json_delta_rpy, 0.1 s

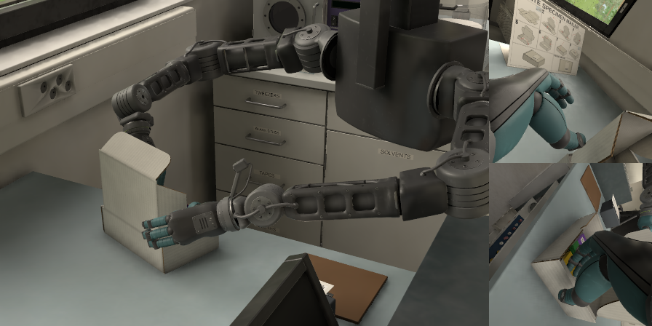R 572 -275 64, 46 3 -89, -23 97 -8, 31, tips 15 24 125, 21 70 125, 4 70 126, -13 70 121. L 681 2 157, 7 -90 -43, -100 -7 0, 54, tips 15 -12 124, 21 -81 125, 4 -81 125, -12 -82 122. Base. Camera 1294 1048 859, -55 -71 -43, -79 62 -1

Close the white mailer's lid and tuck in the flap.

{"right": {"position": {"x": 1.3, "y": 0.5, "z": -2.7}}}
